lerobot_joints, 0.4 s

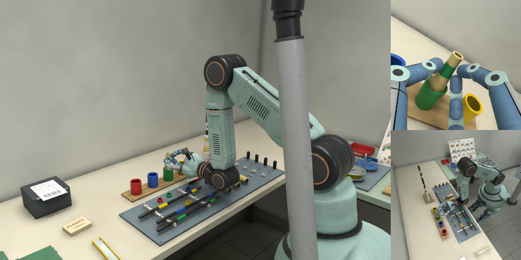R joints -1 43 134 -2 -97 87, 524 15 89, 100 5 -4, 5 -100 4, 16, tips 0 -28 147, 7 6 146, -9 6 146. Torso joints 161. Base. Camera -343 762 603, 67 -67 -33, -71 -71 1
{"j1.pos": -0.6, "j2.pos": 43.2, "j3.pos": 134.4, "j4.pos": -2.1, "j5.pos": -96.7, "j6.pos": 87.2, "grip.pos": 11, "thumb_x.pos": 0.0, "thumb_y.pos": -27.5, "thumb_z.pos": 146.9, "index_x.pos": 7.5, "index_y.pos": 6.0, "index_z.pos": 146.0, "middle_x.pos": -9.5, "middle_y.pos": 5.9, "middle_z.pos": 145.7, "t1.pos": 160.8, "forward.pos": 0.0, "left.pos": 0.0, "turn_left.pos": 0.0}

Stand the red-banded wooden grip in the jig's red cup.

{"j1.pos": 1.1, "j2.pos": 36.1, "j3.pos": 140.9, "j4.pos": -2.3, "j5.pos": -89.1, "j6.pos": 86.7, "grip.pos": 42, "thumb_x.pos": 0.0, "thumb_y.pos": -36.9, "thumb_z.pos": 146.4, "index_x.pos": 32.0, "index_y.pos": 19.0, "index_z.pos": 146.8, "middle_x.pos": -32.5, "middle_y.pos": 19.0, "middle_z.pos": 145.7, "t1.pos": 160.8, "forward.pos": -0.2, "left.pos": -0.1, "turn_left.pos": 0.0}
